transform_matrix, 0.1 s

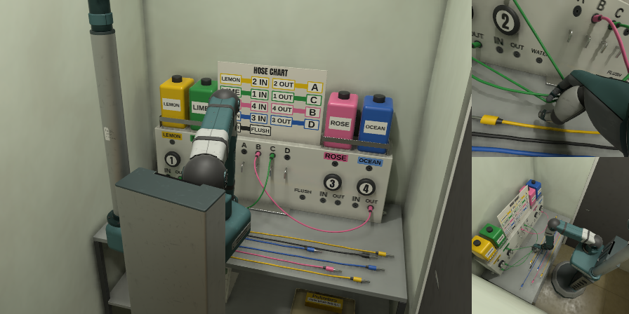R 525 195 57, 17 42 -89, 98 -13 13, 12, tips 15 26 124, 15 63 124, 6 43 73. Base. Camera -816 -519 1072, 80 39 -45, 45 -89 1
matrix: 0.065 0.983 0.173 0.525 0.898 -0.133 0.418 0.195 0.434 0.128 -0.892 0.057; gripper: 0.012; thumb: 0.015 0.026 0.124; index: 0.015 0.063 0.124; middle: 0.006 0.043 0.073
base: 0.000 0.000 0.000

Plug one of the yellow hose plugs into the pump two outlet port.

matrix: 0.101 0.981 0.164 0.519 0.892 -0.163 0.422 0.188 0.441 0.104 -0.892 0.051; gripper: 0.013; index: 0.011 0.063 0.124; middle: 0.008 0.043 0.073
